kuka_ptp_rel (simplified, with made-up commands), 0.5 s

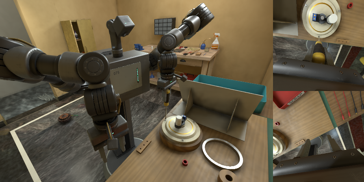R joints 133 34 -122 110 -72 30 -19, 490 -270 249, 0 0 -100, 0 -100 0, 56. L joints 136 18 -108 136 -56 28 41, 347 118 237, 0 0 -100, 19 -98 0, 29. Torso joints 690. Base. Camera 787 -345 634, -75 46 -48, 56 83 -7

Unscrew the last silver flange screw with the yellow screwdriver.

R: PTP_REL {A1 -0.02, A2 -0.01, A3 0.02, A4 0.05, A5 0.02, A6 -0.03, A7 0.06}
L: PTP_REL {A1 -0.88, A2 0.41, A3 0.71, A4 -0.23, A5 -1.21, A6 -0.13, A7 -64.72}
L: GRIP(0.0)
